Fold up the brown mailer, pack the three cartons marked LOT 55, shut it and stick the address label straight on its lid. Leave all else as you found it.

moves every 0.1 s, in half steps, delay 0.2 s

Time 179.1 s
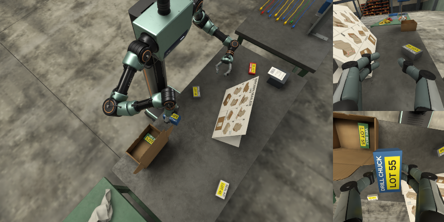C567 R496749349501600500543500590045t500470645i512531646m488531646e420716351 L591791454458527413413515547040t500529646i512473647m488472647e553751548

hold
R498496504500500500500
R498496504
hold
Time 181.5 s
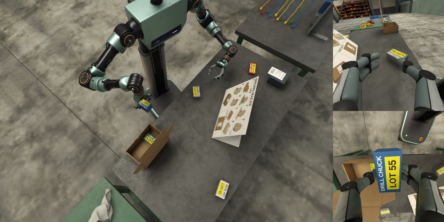C567 R454749372500600500563500578045t500470645i512531646m488531646e382715394 L574791448437527427428515568040t500529646i512473647m488472647e562751548

R488528458
R483544433
R481552418
R480558411
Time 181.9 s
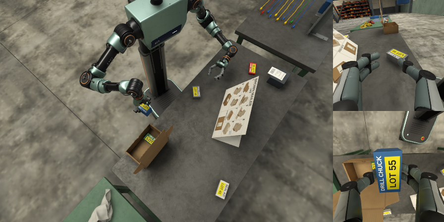C567 R452755363500600500563500578045t500470645i512531646m488531646e383719395 L574791448437527427428515568040t500529646i512473647m488472647e562751549

R479560409
R479560409
R479560409
R480558407
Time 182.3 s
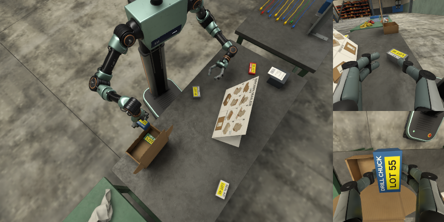C567 R448767346500600501563499578045t500470645i512531646m488531646e389728396 L574791448437527427428515568040t500529646i512473647m488472647e562751548

R481556410
R483550419
R484544429
R490532445
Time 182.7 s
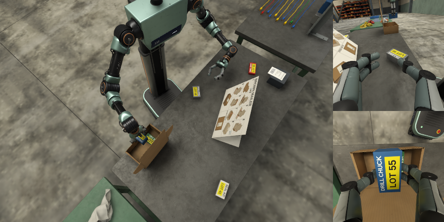C567 R444782324500600502563498578045t500470645i512531646m488531646e406737392 L574791448437527427428515568040t500529646i512473647m488472647e562751549

R491520460
R496506478
hold
hold
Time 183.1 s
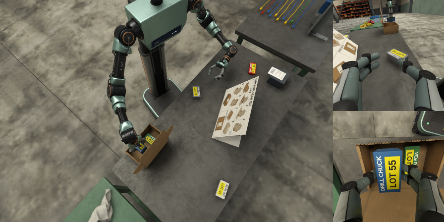C567 R442789315500600501562499578045t500470645i512531646m488531646e413737389 L574791448437527427428515568040t500529646i512473647m488472647e562751549

hold
R499494502
hold
R504506497
R512528490
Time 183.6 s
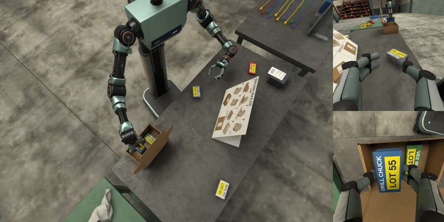C567 R442789315500600500563500578045t500470645i512531646m488531646e413737389 L574791448437527427428515568040t500529646i512473647m488472647e562751549

R517548489
R514560489
R508562493499498502500
R504558497
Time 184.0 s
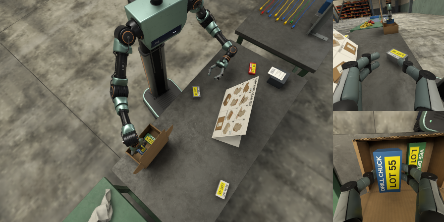C567 R444797312500600501563499578045t500470645i512531646m488531646e421738388 L574791448437527427428515568040t500529646i512473647m488472647e562751549

R502552501498500499500
R501538503
R501522503
hold
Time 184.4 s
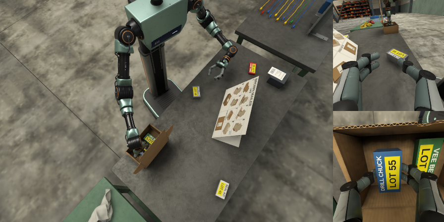C567 R445810311500600500562500578045t500470645i512531646m488531646e426739387 L574791448437527427428515568040t500529646i512473647m488472647e562751549

hold
hold
hold
R499502502t500510498i500492499m500491499 L528498512511494497500t500508500i500491500m500492500
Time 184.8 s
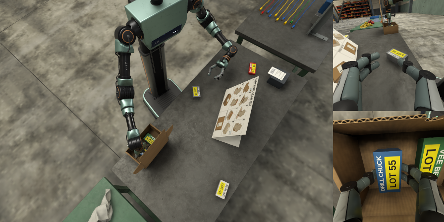C567 R445812311500600500562500578044t500470645i512531646m488531646e426739387 L574791448437527427428515568040t500529646i512473647m488472647e562751549

R499500502t500499500i500499500m500499500 L561498526522488491500t500517500i500483500m500484500
R499490502t500498500i500501500m500501500 L587500536531484487500t500515500
R499476502t500498500i500503500m500503500 L605500540537482485500
R500456500t500497500i500504500m500504500 L610500540539480484500
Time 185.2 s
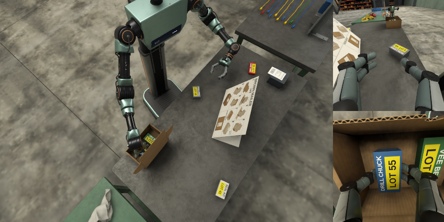C567 R445812311500600500562500578048t500467645i512532647m488532647e426739387 L586792453444541428424510564066t500542646i512460647m488459647e570744553

R499438502t500492500i500508500m500508500 L614500545540478482500
R498428504t500491500i500508500 L612502544540478482500i500499500
R500424504t500493500m500505500 L615504543543478482500
R520446519501496498500 L616506541543478482500
